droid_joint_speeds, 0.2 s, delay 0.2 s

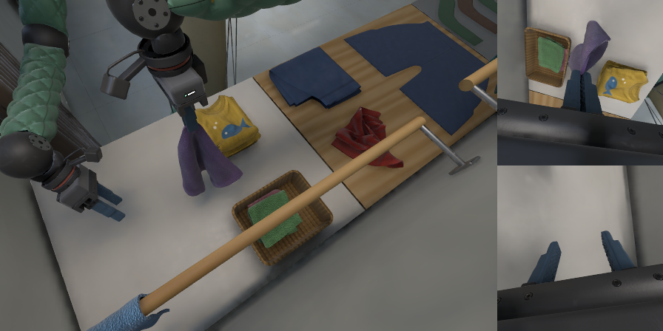R joints 27 18 -22 90 49 -80 -102, 858 -118 191, 27 53 -81, 73 43 53, 59. L joints 87 36 -93 108 76 -88 13, 765 87 412, 15 9 -99, -85 -51 -17, 3. Torso joints 934. Base. Camera 1031 163 798, -42 6 -91, 4 100 5

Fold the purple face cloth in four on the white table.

[0.00, 0.00, 0.00, 0.00, 0.00, 0.00, 0.00, 0.46, 0.00, 0.00, 0.00, 0.00, 0.00, 0.00, 0.00, 0.98, 0.000, 0.000, 0.000, 0.00]
